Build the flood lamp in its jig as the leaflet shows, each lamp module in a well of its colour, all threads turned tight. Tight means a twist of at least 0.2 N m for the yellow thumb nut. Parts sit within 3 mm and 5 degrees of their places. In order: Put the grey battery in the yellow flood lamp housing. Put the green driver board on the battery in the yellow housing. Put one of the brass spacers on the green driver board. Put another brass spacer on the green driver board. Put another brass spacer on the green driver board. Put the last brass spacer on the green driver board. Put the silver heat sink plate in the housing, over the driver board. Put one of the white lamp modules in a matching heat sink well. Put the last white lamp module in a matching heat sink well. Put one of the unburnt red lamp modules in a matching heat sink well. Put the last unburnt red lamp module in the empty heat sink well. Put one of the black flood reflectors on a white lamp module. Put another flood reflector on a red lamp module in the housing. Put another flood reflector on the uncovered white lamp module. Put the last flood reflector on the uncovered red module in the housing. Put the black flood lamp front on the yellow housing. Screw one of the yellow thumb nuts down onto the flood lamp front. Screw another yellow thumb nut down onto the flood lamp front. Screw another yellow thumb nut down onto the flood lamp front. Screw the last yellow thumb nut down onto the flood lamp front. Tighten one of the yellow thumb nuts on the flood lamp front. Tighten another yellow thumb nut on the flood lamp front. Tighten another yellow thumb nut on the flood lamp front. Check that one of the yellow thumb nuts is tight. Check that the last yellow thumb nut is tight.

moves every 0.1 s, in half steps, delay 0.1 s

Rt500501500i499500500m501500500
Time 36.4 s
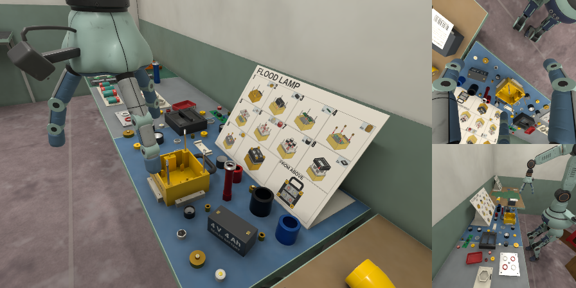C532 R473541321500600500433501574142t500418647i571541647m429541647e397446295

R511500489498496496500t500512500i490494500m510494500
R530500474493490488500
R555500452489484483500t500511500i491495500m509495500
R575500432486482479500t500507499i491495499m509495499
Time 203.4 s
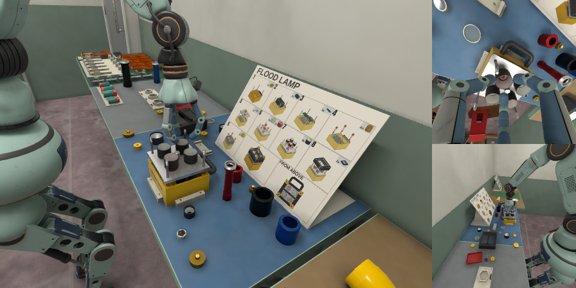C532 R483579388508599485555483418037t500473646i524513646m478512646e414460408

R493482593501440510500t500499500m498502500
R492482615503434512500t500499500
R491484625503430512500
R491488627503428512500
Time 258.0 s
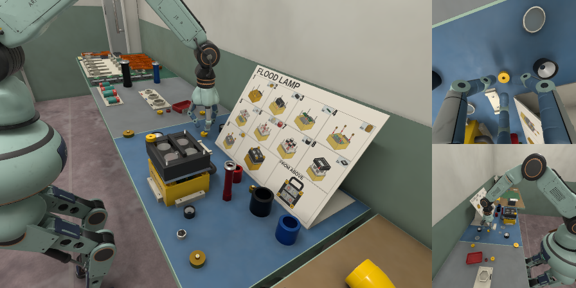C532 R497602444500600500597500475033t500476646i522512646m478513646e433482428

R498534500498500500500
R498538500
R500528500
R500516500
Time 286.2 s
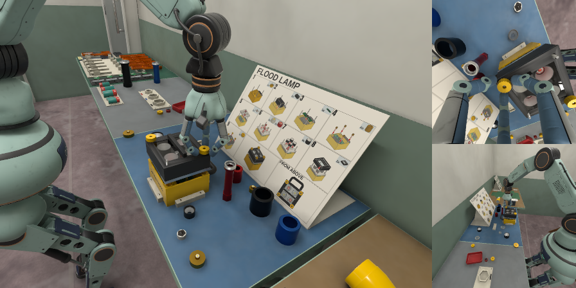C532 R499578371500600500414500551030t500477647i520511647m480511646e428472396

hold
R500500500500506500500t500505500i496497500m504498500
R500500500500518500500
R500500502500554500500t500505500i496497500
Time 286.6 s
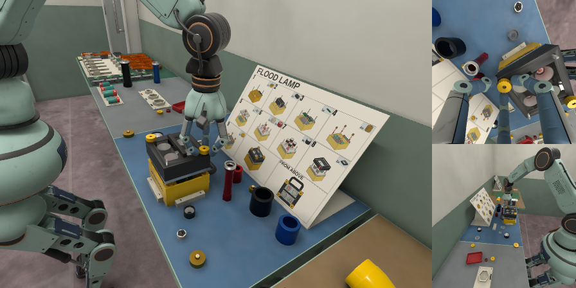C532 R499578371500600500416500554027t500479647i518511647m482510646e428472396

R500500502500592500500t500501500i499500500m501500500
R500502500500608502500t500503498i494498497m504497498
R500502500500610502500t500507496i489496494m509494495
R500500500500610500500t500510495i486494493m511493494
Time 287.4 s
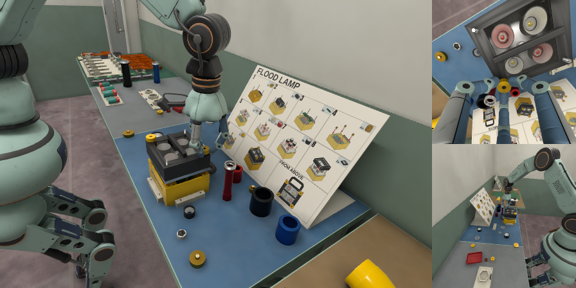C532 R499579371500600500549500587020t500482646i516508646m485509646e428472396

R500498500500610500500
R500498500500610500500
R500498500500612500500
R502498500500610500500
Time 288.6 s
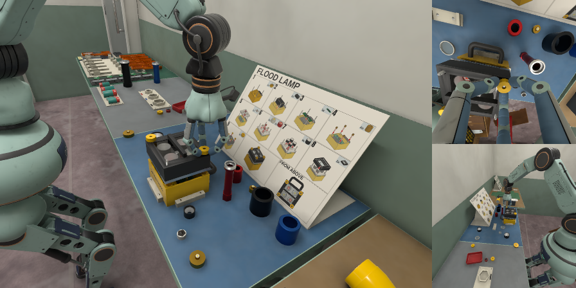C532 R499579371500600500513500401020t500482646i516509646m484509646e428472396

R500498500500610500500
R502498500500610500500
R502498500500610500500
R500498500500610500500
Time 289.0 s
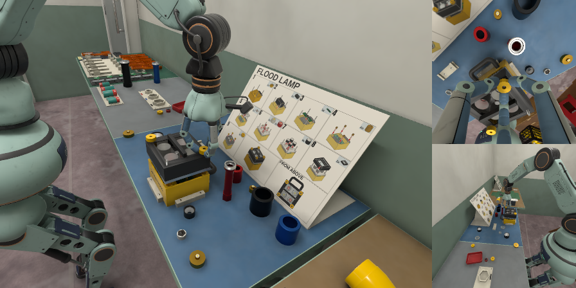C532 R499579371500600500435500424020t500482646i516509646m484509646e428472396

R500498500500610500500
R500498500500610500500
R500498500500602500500
R500498500500566500500
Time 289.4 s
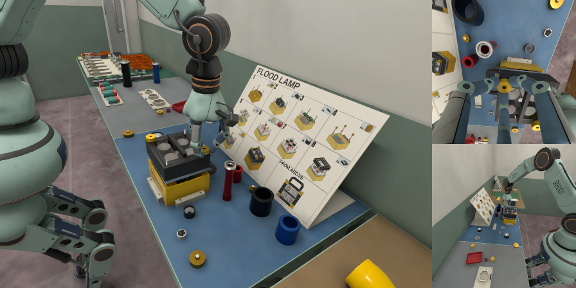C532 R499579371501600500400501496020t500482646i516508646m484509646e428472396

hold
Rt500506498i491495496m508495496
R500498500500500500500t500505498i493496497m506496497
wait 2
R500498500500494500500t500503499i496498498m503498498
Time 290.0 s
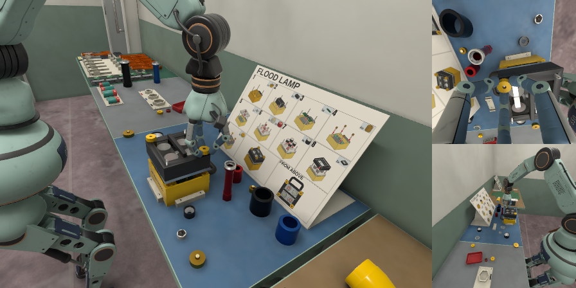C532 R499579371501600500401501516021t500482646i516509646m484509646e428472396

R500498500500482500500t500500501i499500500m501500500
R500498500500446500500t500498500i502501500m498501500
R500498500500410500500t500497500i503501500m498502500
R500500500500394500500
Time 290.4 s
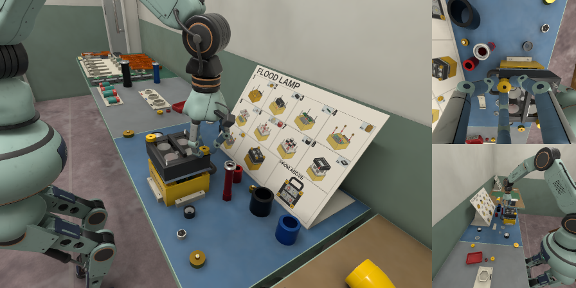C532 R499578371500600500401500486024t500481647i517510647m483510646e428472396

R500500500500388500500
R500500500500390500500t500499500
R500500500500392500500t500499500i501501500m499500500
R500500500500390500500t500499500
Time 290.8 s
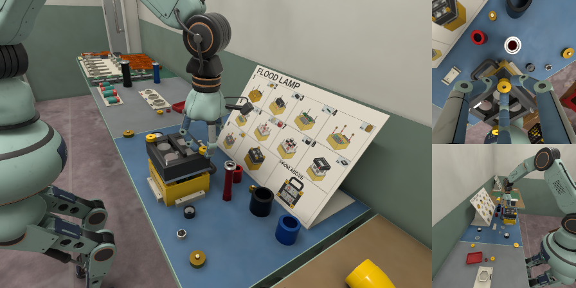C532 R499578371500600500443500418027t500479646i519510646m482511646e428472396

R500500500500388500500t500499500
R500500500500390500500t500499500
R500500500500390500500
R500500500500390500500
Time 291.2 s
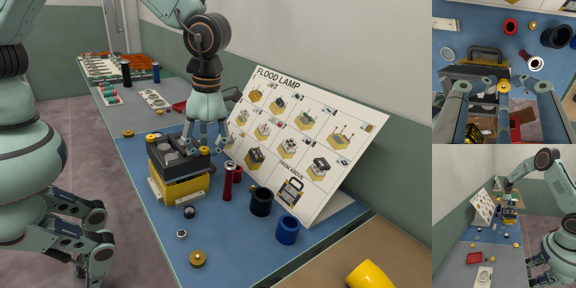C532 R499578371500600500523500403029t500477646i520511646m481511646e428472396

R500500500500390500500m499501501
R500500500500390500500
R500500500500390500500
R500500500500390500500
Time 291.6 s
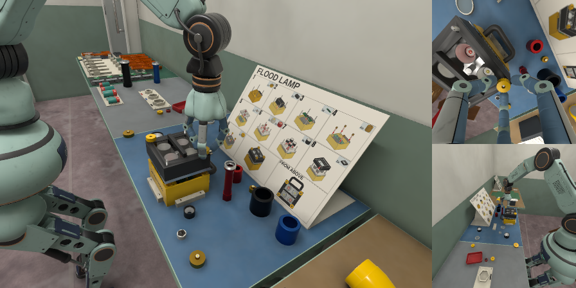C532 R499578371500600499588500452030t500477646i520511646m480512647e428472396

R500500500500390500500
R500500500500388500500
R500500500500390500500
R500500500500388500500
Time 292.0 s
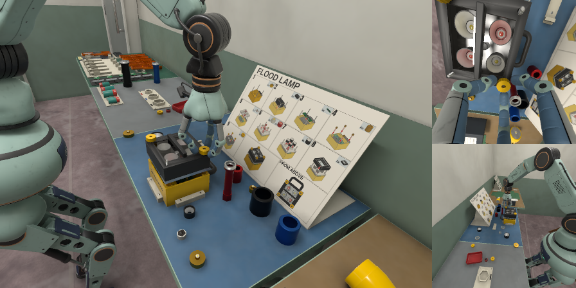C532 R499578371500600500594500533030t500477646i520511646m480512647e428472396

R500500500500390500500
R500500500500390500500
R500500500500390500500
R500500500500390500500
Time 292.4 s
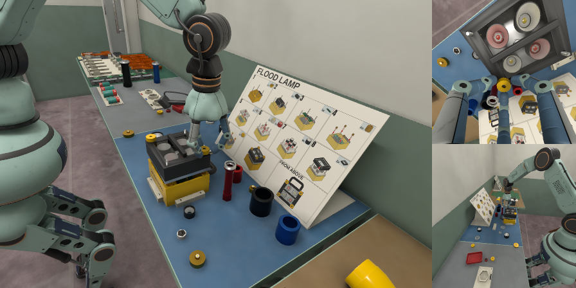C532 R499578371500600500539500592030t500477646i520511646m480512647e428472396

R500500500500388500500
R500500500500390500500
R500500500500390500500
R500500500500390498500
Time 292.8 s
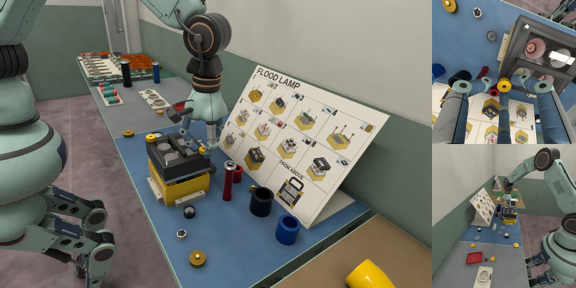C532 R499578371500600500457500590030t500477646i520511646m480512647e428472396

R500500500500398498500
R500500500500436500500
R500500500500478500500
hold
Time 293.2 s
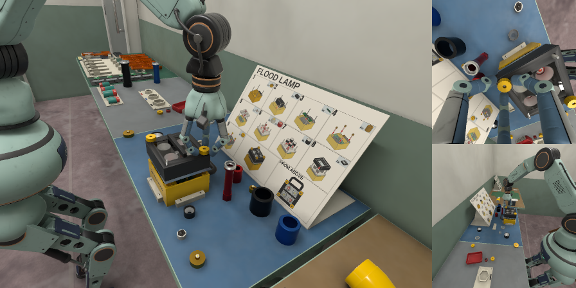C532 R499578371500600500414500551030t500477646i520511646m480512647e428472396

hold
R500500500500506500500t500505500i496498500m505497500
R500500500500518500500
R500502500500552500500i496498500
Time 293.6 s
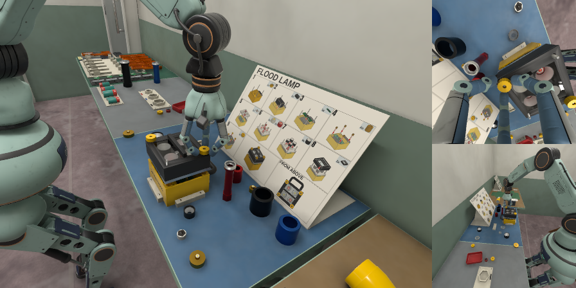C532 R499578371500600500416500554027t500479646i519511647m482511647e428472396

R500502500500586500500t500501500i499500500m502499499
R500500500500602500500t500503498i494498497m506496497
R500500502500604502500t500507497i490495495m510493495
R500500502500604502500t500509495i487494493m512492493
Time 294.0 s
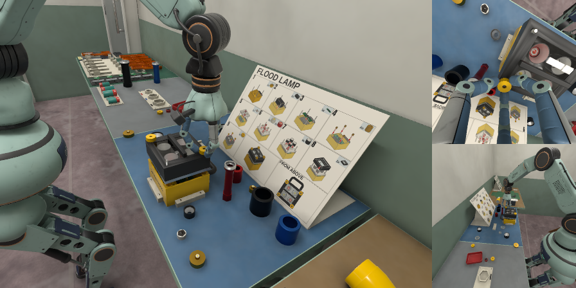C532 R499579371500600500465500594022t500481646i517509646m484510647e428472396

R500500500500604500500t500509496i488494494m511493494
R500500500500604500500
R500500500500604500500
R500500500500604500500i489495495
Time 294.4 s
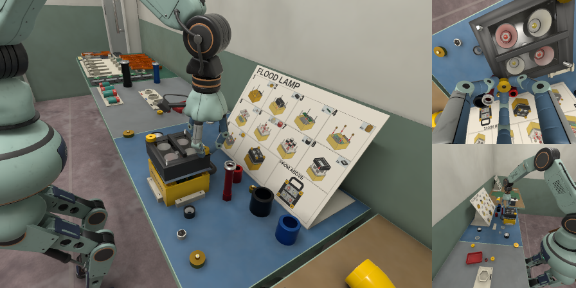C532 R499579371500600500542500591020t500482646i516508646m485509646e428472396

R500498500500604500500
R500498500500604500500
R500500502500604500500
R500500502502604500500
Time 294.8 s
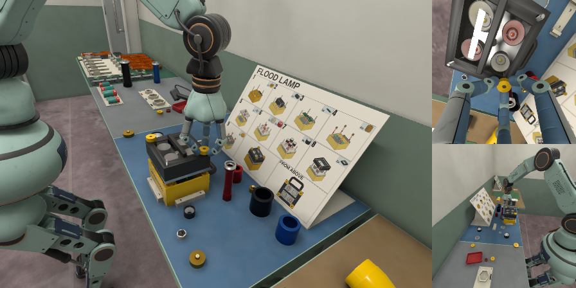C532 R499579371500600499594500535020t500482646i517508646m486509646e428472396

R500498502502606500500
R500498502500604500500i488496495m509492494
R500500502500604500500
R502500502500604500500
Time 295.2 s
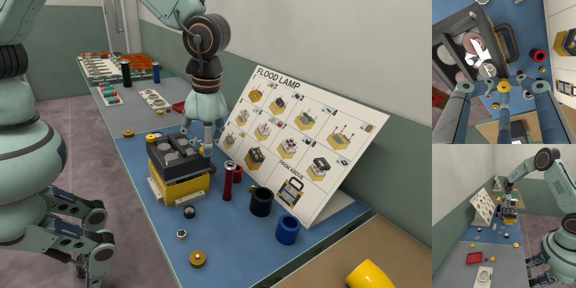C532 R499579371500600500591500458020t500482646i517507646m485510646e428472396

R500498500500598500500i488499495m509489494
R500498500500562500500
hold
Ri488500495m508487494
